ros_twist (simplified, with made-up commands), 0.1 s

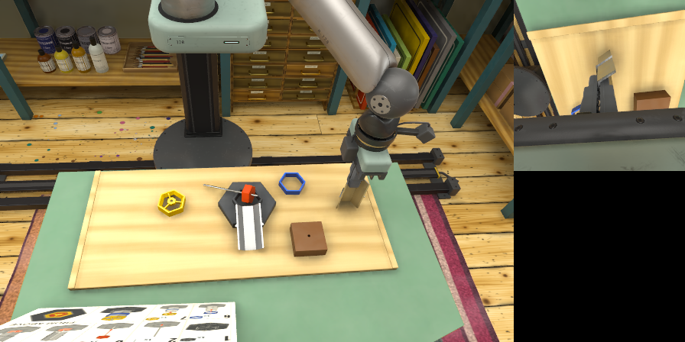R 612 346 822, 0 0 -100, 100 -3 0, 2. Camera 1034 85 1401, -61 9 -78, 8 100 5

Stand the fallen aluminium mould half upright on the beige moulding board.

twist: {linear: {x: -0.001, y: 0.010, z: 0.001}, angular: {x: 0.00, y: 0.00, z: 0.00}}
gripper: {position: 0.024}
